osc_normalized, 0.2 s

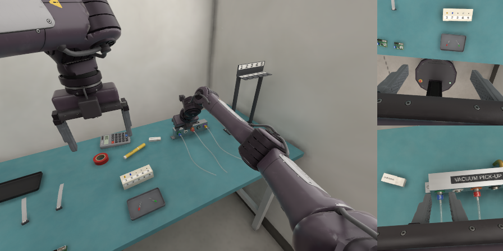R 781 -336 861, 55 0 -84, 0 -100 0, 30. L 512 -11 1103, 0 0 -100, 0 -100 0, 110. Camera 135 -43 1350, 74 -39 -56, -46 -89 0

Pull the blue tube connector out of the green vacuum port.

[0.000, 0.004, -0.026, 0.000, 0.000, 0.000, 0.46, 0.000, 0.000, 0.000, 0.000, 0.000, 0.000, -1.00]
